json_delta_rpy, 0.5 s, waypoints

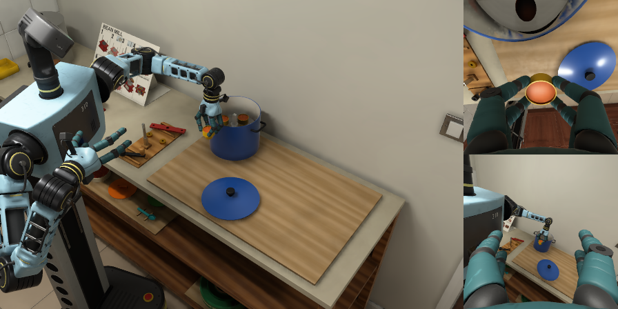R 296 -118 591, -7 99 -10, 96 10 27, 112, tips 19 -66 131, 19 66 131, -19 66 131, -19 -66 131. L 344 441 220, -6 -13 -99, 91 -42 0, 31, tips 19 24 130, 19 -23 131, -19 -23 130, -19 23 130. Base. Camera 934 -869 1363, -26 70 -66, 94 35 0

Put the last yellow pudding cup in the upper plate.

{"right": {"position": {"x": -0.1, "y": 0.7, "z": 0.1}, "rotation": {"roll": 0.0, "pitch": -0.1, "yaw": 0.0}}, "left": {"position": {"x": 25.2, "y": 124.7, "z": 32.9}, "rotation": {"roll": 0.2, "pitch": 0.0, "yaw": 6.4}, "grip": 0.14, "thumb": {"thumb_x": -0.1, "thumb_y": -5.9, "thumb_z": -1.7}, "index": {"index_x": 0.0, "index_y": 12.1, "index_z": -3.4}, "middle": {"middle_x": 0.0, "middle_y": 10.6, "middle_z": -2.9}, "ring": {"ring_x": 0.0, "ring_y": -11.7, "ring_z": -3.7}}, "base": {"forward": 0.2, "left": -0.1, "turn_left": 0.0}}
